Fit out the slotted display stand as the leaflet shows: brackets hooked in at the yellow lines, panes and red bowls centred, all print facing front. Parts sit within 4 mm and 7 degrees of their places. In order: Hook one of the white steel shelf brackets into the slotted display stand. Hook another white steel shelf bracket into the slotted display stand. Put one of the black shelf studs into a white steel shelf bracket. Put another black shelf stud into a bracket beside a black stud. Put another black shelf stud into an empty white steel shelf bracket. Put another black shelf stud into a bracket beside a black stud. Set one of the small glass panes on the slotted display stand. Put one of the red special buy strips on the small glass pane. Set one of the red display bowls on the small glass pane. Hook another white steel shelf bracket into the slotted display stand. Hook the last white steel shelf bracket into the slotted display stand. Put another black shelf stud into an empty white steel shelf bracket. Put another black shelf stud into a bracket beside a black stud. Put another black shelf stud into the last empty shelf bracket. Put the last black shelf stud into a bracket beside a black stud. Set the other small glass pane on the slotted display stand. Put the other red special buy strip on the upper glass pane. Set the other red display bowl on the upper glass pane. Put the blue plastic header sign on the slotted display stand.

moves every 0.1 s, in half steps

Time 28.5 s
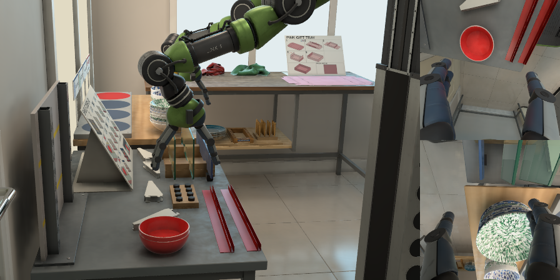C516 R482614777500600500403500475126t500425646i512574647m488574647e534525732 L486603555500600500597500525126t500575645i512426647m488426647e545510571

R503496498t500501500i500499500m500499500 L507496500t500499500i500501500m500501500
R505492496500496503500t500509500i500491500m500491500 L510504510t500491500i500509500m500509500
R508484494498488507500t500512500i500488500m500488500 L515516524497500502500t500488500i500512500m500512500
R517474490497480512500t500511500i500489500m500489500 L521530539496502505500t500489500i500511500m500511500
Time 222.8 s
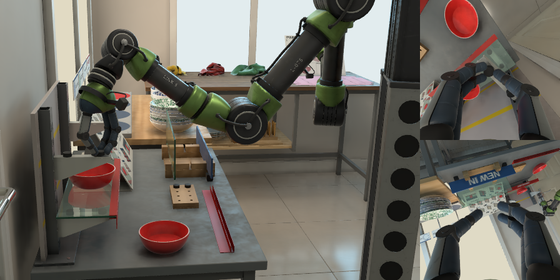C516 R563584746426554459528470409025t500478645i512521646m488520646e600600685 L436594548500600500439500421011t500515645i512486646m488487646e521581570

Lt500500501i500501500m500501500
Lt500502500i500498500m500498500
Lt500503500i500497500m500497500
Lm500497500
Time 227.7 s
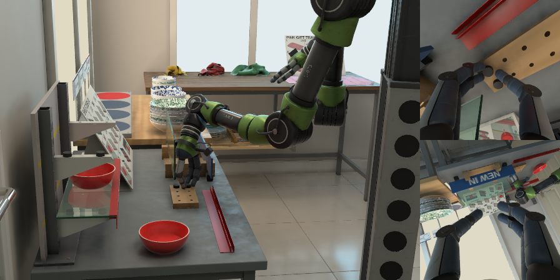C516 R563584747426554459528469409025t500478645i512521646m488520646e600600685 L484651648500600500447500415018t500518645i512483646m488483646e554594601

hold
Lt500496500i500505500m500504500
hold
Lt500496500m500505500
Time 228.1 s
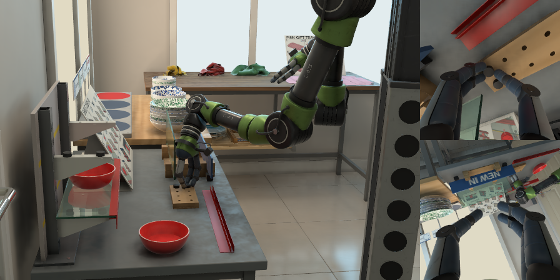C516 R563584747426554459528469409025t500478645i512521646m488520646e600600685 L484651648500600500447500415013t500516645i512486647m488486647e554594601

Lt500496500i500501500m500500501
Lt500498499i500502499m500502499
Lt500495498i500504498m500504498
hold
Li500505499
hold
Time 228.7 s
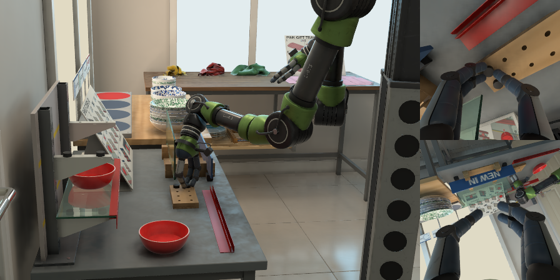C516 R563584747426554459528469409025t500478645i512521646m488520646e600600685 L484652648500600500447500415011t500514645i512486646m488487646e554594601

hold
L502488499
L500474497
L497452492
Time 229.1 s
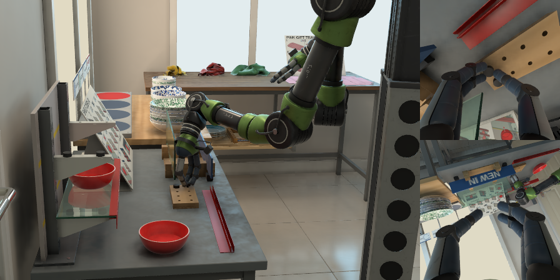C516 R563584747426554459528469409025t500478645i512521646m488520646e600600685 L484649648500600500447500415011t500514645i512487647m488487646e554594601

L493436483
L478418467501502502500
L464406452
L444398447501502504500
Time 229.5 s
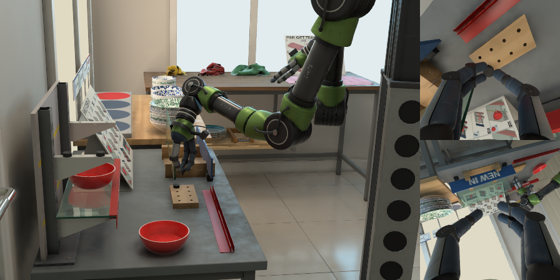C516 R563584747426553459528469409025t500478645i512521646m488520646e600600685 L479635642499600501446500416011t500514645i512487647m488487646e553594600

L431396454
L417398472
L412400485
L406402494500500503500
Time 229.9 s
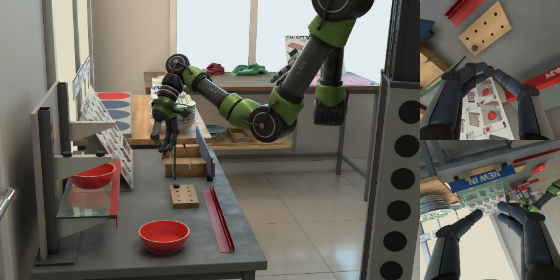C516 R563584747426554459528469409025t500478645i512521646m488520646e600600685 L465617638498600501446500416011t500514645i512487647m488487646e543590603

L404402498498498504500
L404402498
L404402498
L402406495500500503500
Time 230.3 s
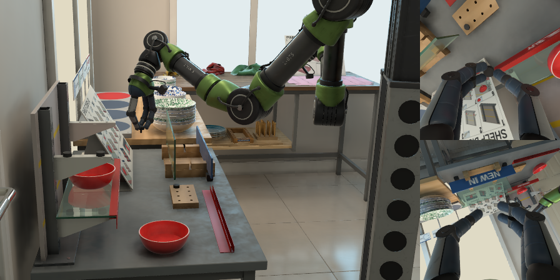C516 R563584747426554459528469409025t500478645i512521646m488520646e600600685 L447600638497600500447498415011t500514645i512487647m488487646e528579609

L398410490
L393424480501500504500
L387436469
L384452454499498506500
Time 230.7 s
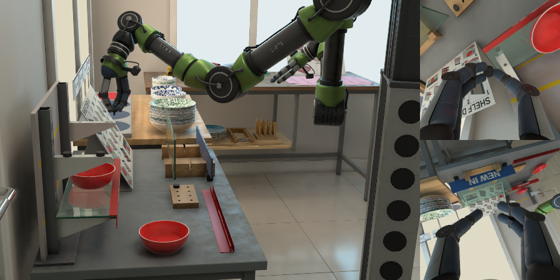C516 R563584747426554459528469409025t500478645i512521646m488520646e600600685 L428587634495600500447497415011t500514645i512487647m488487646e513565612

L384464447
L396482447
L416498453
L446516468
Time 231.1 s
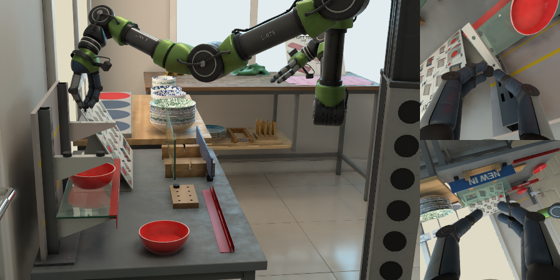C516 R563584747426554459528469409025t500478645i512521646m488520646e600600685 L410584625494600499447496415011t500514645i512487647m488487646e501551609

L474526482
L492524493
L500512497500502503500
hold
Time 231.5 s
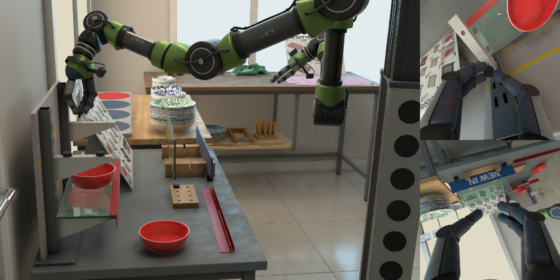C516 R563584747426554459528469409025t500478645i512521646m488520646e600600685 L408588624493600499447496415011t500514645i512487647m488487646e500549608

hold
L502498499501500502500
hold
hold
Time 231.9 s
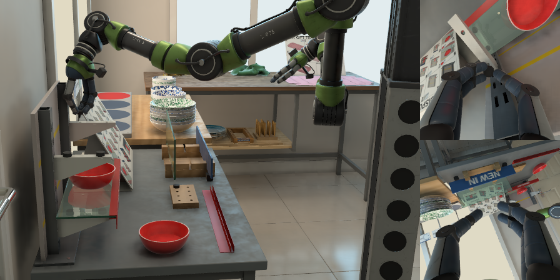C516 R563584747426554459528469409025t500478645i512521646m488520646e600600685 L407588624493600499447496415011t500514645i512487647m488487646e500549608

L503508498
L503516498
L503522498
L502520499
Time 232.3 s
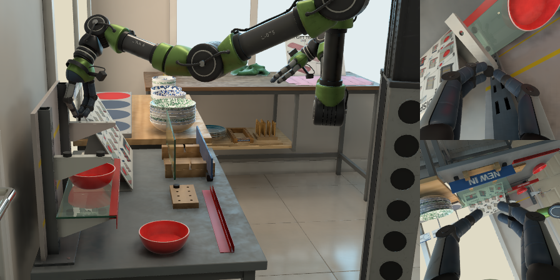C516 R563584747426554459528469409025t500478645i512521646m488520646e600600685 L408591624493600499447496415011t500514645i512487647m488487646e500550608

L502518499
L502516499
L503510498
hold
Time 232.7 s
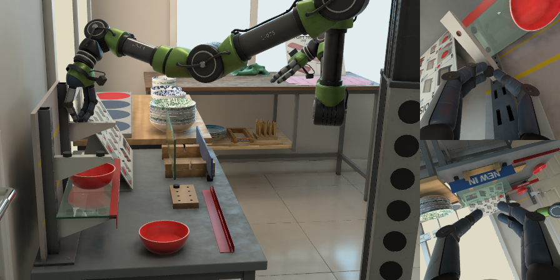C516 R563584747426554459528469409025t500478645i512521646m488520646e600600685 L408594624493600499447496415011t500514645i512487647m488487646e501551608

L503500498500500500500
hold
L502498499
hold
hold
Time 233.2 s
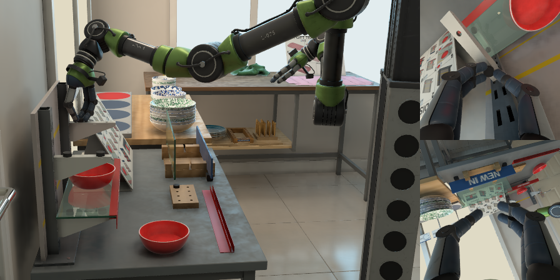C516 R563584747426554459528469409025t500478645i512521646m488520646e600600685 L408594624493600499447496415011t500514645i512487647m488487646e501551608

Lt500497499i500504498m500502500
Lt500499500i500501500m500501500
Lt500501500i500499500m500499500
Lt500502500i500498500m500498500
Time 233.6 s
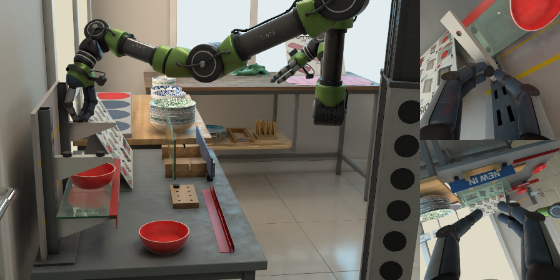C516 R563584747426554459528469409025t500478645i512521646m488520646e600600685 L408594625493600499447496415013t500516645i512486647m488486646e501551608

Lt500502500i500497500m500497500
Li500498500
Li500498500
Lt500501500
L503496498
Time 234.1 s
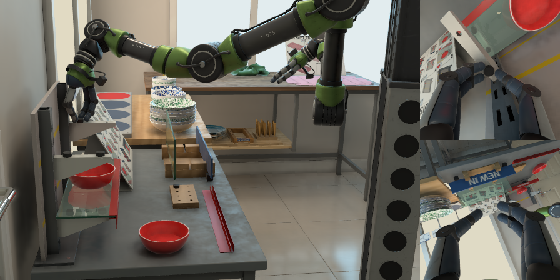C516 R563584747426554459528469409025t500478645i512521646m488520646e600600685 L408594624493600499447496415017t500518645i512483647m488483647e501551608

L506482498
L511466502500502500500
L527462517499504498500
L549472533499508498500
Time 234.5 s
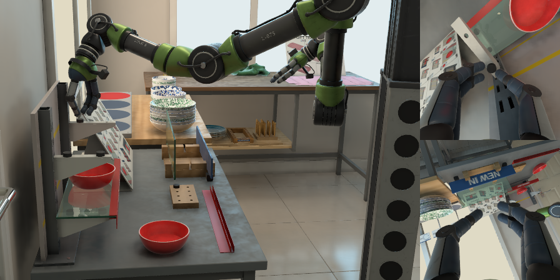C516 R563584747426554459528469409025t500478645i512521646m488520646e600600685 L410589626493600499446496416018t500518645i512483647m488483647e501551608

L576492553499512498500
L595512564497516500500
L609530566497520500500
L611544560498520497500
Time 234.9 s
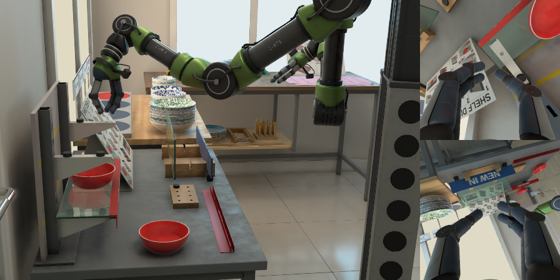C516 R563584747426554459528469409025t500478645i512521646m488520646e600600685 L426591638493600498437494422018t500518645i512483647m488483647e511563612

L612558544498520497500
L610572528499520496500
L606584509500518497500
L600592494502518496500
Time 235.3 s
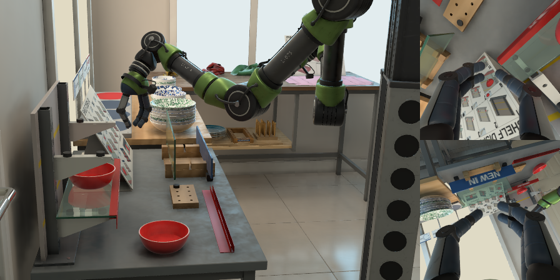C516 R563584747426554459528469409025t500478645i512521646m488520646e600600685 L445604643494600498429495430018t500518645i512483647m488483647e526577611

L595598484502518496500
L592602480501518494500
L589604482501516494500
L585604487502516496500
